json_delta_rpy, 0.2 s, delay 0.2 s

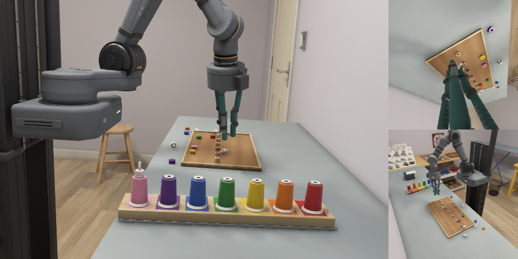R 474 92 102, 8 20 -98, -98 -18 -12, 21. Base. Camera 431 -923 335, -5 97 -22, 100 6 5

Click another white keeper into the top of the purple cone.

{"arm": {"position": {"x": -9.8, "y": -26.8, "z": 9.0}, "rotation": {"roll": 5.2, "pitch": -4.2, "yaw": 4.7}, "grip": 0.00}}
